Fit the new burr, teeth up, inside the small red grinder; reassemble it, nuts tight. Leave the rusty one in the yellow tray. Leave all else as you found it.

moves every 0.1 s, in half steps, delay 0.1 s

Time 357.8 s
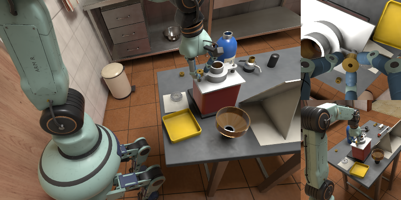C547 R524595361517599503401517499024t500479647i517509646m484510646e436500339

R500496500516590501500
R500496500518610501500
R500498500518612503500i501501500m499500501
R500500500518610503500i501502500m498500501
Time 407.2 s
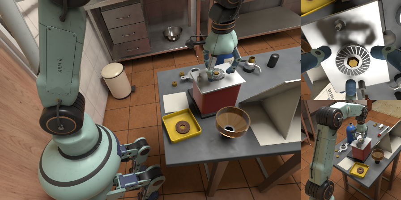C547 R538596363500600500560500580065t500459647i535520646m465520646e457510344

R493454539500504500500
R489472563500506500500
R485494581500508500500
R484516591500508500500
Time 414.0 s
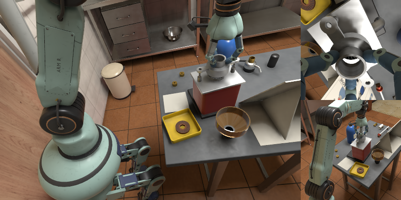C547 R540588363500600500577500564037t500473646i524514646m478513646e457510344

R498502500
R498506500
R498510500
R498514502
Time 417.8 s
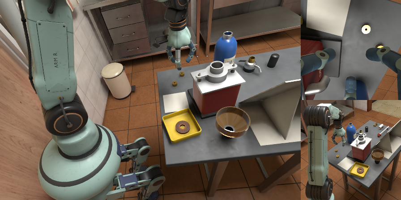C547 R509611395500600500516500599052t500466646i529517646m471517646e448507352

R475592524500466500500
R478584520500470500500
R481574517502472500500
R488552512502480500500
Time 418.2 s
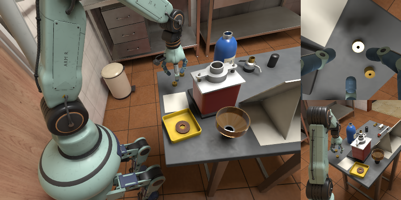C547 R504631400500600500491500600052t500466646i529517646m471517646e454512359

R493530507500488500500
R497512504
hold
R500500500
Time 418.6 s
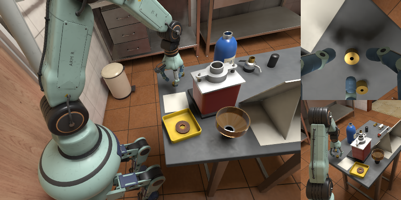C547 R503636401500600500483500598052t500466646i529517646m471517646e456514360

hold
Rt500505500i496498500m504498500
R500506500
R500512502i496498500m504498500
R500520502t500501500i499500500m500499500
R500524502t500505499i493496498m507496498
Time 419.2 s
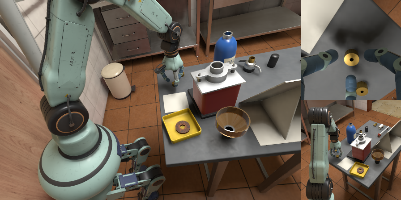C547 R503638401500600500483500599043t500471646i526515646m474515646e457515361

R500520500t500502500i498499500m502499500
R500512500t500507498i491495497m509495497
R500506500t500499501i501501501m499501501
Ri502501501
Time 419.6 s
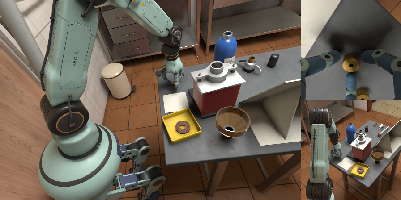C547 R503642402500600500483500599035t500474646i522513646m478513646e458516362

Rm496502502
hold
Rt500505500i496498500m504498500
Ri496498500
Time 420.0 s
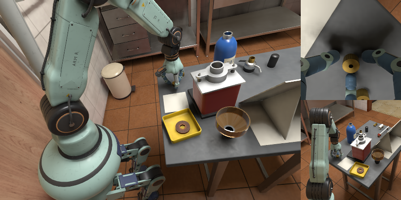C547 R503642402500600500483500599037t500474647i523513646m477513647e459516363

Rt500506500i496498500m504497500
Rt500506500i496498500m504497500
Rt500505500i496498500m504497500
Rt500506500i496497500m504498500
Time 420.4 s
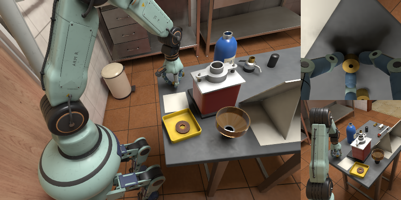C547 R503642402500600500483500599025t500481647i518511646m482510647e459516363

Rt500501500i499499500m504498500
Rt500506497i493495497m507496497
Rt500512494i485491492m514491492
Rt500515492i482490489m517490489
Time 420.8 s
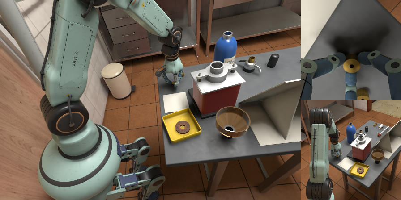C547 R503642402500600500483500599021t500483647i517510647m484509647e459516363

Rt500511494i486492492m513492492
Rm513493493
Rt500511495i487491493
hold
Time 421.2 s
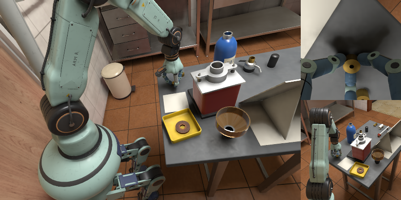C547 R503642402500600500483500599020t500483646i516510646m484509646e459516363

hold
R500492500
R500482500
R500464498
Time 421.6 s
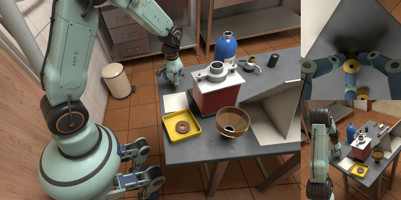C547 R503640402500600500483500599020t500483646i516510646m484509646e458516362

R503444496500496500500
R506422491502486500500
R509410483502474500500t500513494i485490491m515492492
R513408474500460500500t500514493i483489490m517491491
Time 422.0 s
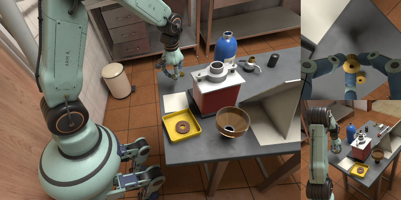C547 R504625399501600501473499596020t500483646i516510646m484509646e451509355

R519408465500450500500t500516492i481488488m518490489
R524410460500444500500
R526410456498440498500
R525412452498438498500
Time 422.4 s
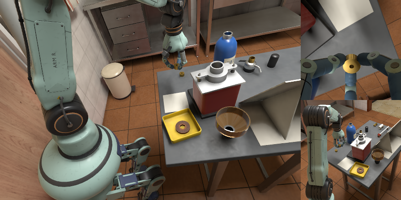C547 R508605391502600501436500577019t500483646i516510646m485509646e443504347

R525414450500438498500
R530424445500440498500
R534434437498438498500
R537454430497440495500
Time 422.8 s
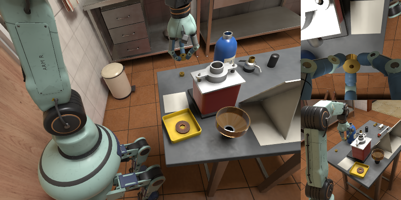C547 R515587378503600501408502540019t500483646i516510646m485509646e438501342

R540472424499442496500
R538496428499448496500
R531518441499458496500
R519530463498474498500
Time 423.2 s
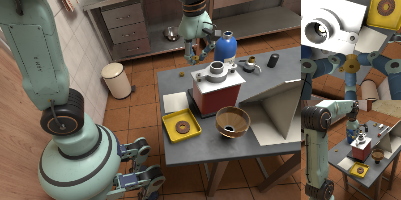C547 R523586363506600502400506503019t500483646i516510646m485509646e439501340

R510532479498486498500
R503524492
R500516500
hold
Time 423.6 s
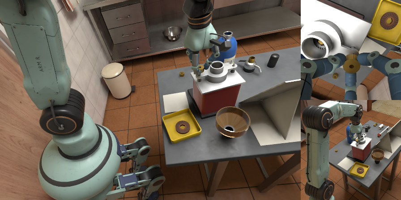C547 R524591360507600502400507497019t500483646i516510646m485509646e441502340

R500502500
hold
Ri482487488
hold
R500502502
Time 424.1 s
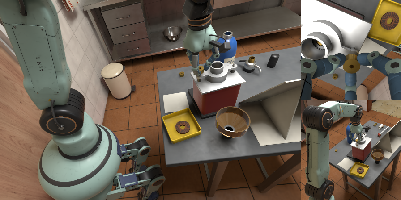C547 R524591360507600502400507497019t500483646i516509646m485508645e441502340

R500504502
R500508502
R498510500
R498510500
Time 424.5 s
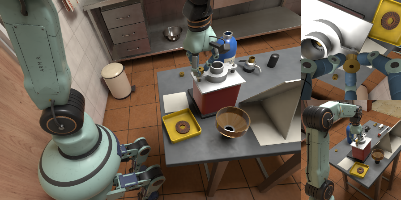C547 R524593361507600502400507497019t500483646i516509646m485508645e441502340

R500508500
R500508500
hold
R500502500
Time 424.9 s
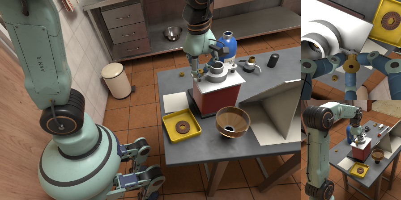C547 R524595361507600502400507497019t500483646i516509645m485508645e442502340

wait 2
R500500500502546500500
R500500500504592501500
R500500498506608501500
R500500498506612499500
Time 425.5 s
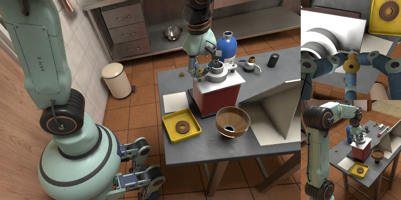C547 R524595361507600501405506530019t500483646i516509645m485509645e442502340

R498502500506612499500
R498502500508610499500
R498500500508610499500
R498500500508610501500
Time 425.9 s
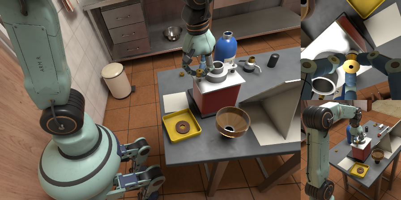C547 R524595360508600501469501595019t500483646i516509645m485509646e441502340

R500502500508610501500
R500502500508610499500
R498502500510612500500
R498502502510610500500i482488490m517489490
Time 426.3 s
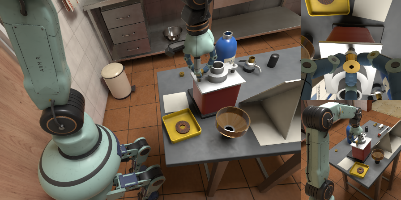C547 R524595360509600501549495587019t500483646i516509645m485509646e440501340

R500500502508612499500
R500500502508612499500
R500502502511610498500
R500502502511612498500
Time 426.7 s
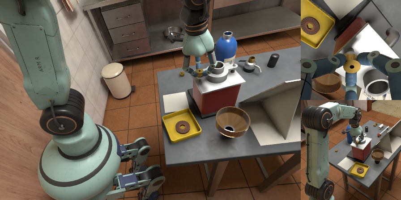C547 R524595360510600501597490521019t500484646i517509646m485509646e440501340

R500502500510610500500
R502502500512610500500t501515493i480487488m517488489
R502502500512610500500
R502502500510610500500
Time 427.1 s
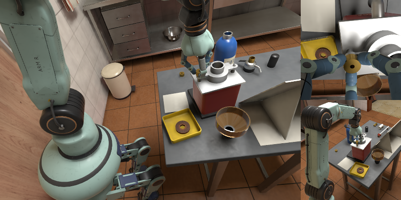C547 R523595361511599502581493442019t500484646i517510646m485509646e439501340

R502502500510610500500
R502502500511610498500t501515493i480488488m515489491
R502502500513610498500
R502502500512610500500
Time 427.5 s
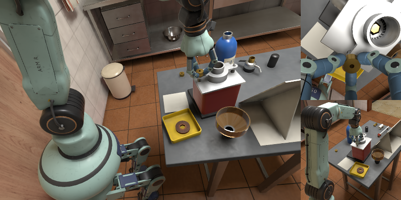C547 R524595361512599502511500401019t500483646i517509646m485509645e439501340

R502502500512612500500
R502502500512610500500t501516492
R502502498512608500500
R500502498512602500500
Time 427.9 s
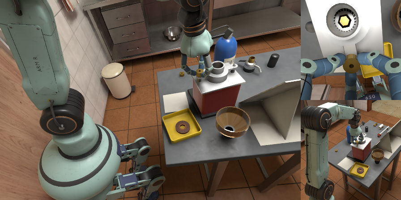C547 R524595361513599502442509419019t500483646i517509646m485508645e438501340

R500502500508564499500
hold
hold
hold
